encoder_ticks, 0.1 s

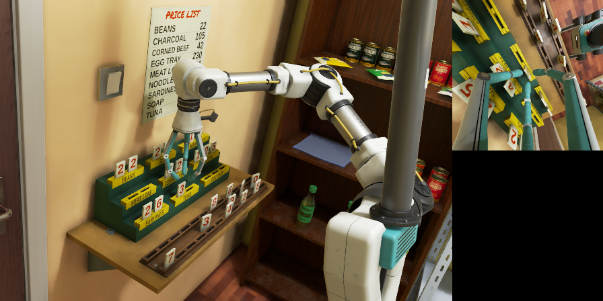R joints 129 22 -101 96 115 -90 -61, 623 -30 121, -5 -5 -100, -67 74 0, 27, tips 0 -20 199, 17 10 199, -17 9 199. Torso joints 178. Base. Camera -80 733 711, 54 -72 -43, -74 -65 17
3517,2303,900,3145,3353,1020,1354,27,0,-20,199,17,10,199,-17,9,199,178,0,0,2048

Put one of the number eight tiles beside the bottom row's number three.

3531,2405,892,3274,3341,1048,1383,28,0,-20,199,18,10,199,-17,10,200,179,0,0,2048
